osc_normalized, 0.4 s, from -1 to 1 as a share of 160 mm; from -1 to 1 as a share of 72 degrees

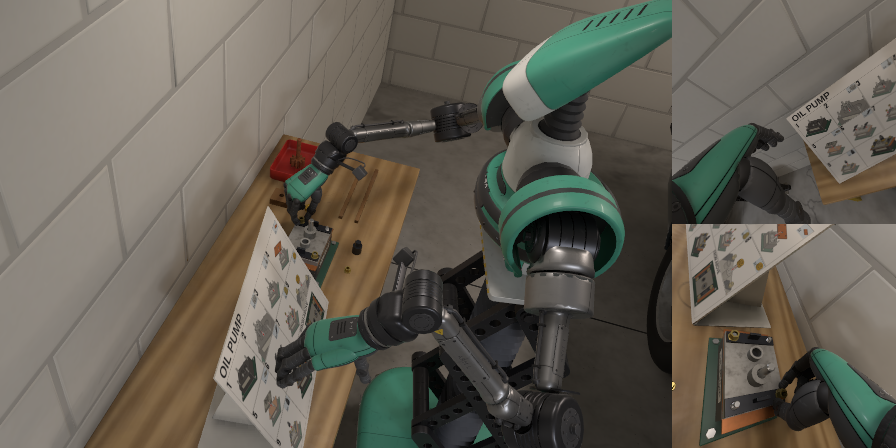R 467 -146 86, -1 -1 -100, 75 66 -1, 5, tips 14 33 123, 16 62 125, 6 43 67, -9 40 59, -21 39 54. L 372 465 343, 0 0 -100, -100 0 0, 96, tips 15 12 123, 21 -106 124, 4 -106 125, -13 -107 122, -28 -104 102. Base. Camera 390 1023 1132, 0 -74 -67, -99 -9 11

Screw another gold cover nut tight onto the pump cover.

[0.004, -0.008, 0.006, 0.001, 0.001, 0.667, 0.87, 0.008, -0.004, 0.006, -0.008, 0.028, 0.004, 0.000, 0.000, 0.018, 0.001, -0.002, 0.015, -0.001, 0.000, 0.012, 0.000, 0.000, 0.000, 0.000, 0.000, 0.000, -1.00, 0.000, 0.000, 0.000, 0.000, 0.000, 0.000, 0.000, 0.000, 0.000, 0.000, 0.000, 0.000, 0.000, 0.000, 0.000, 0.000, 0.000, 0.000]
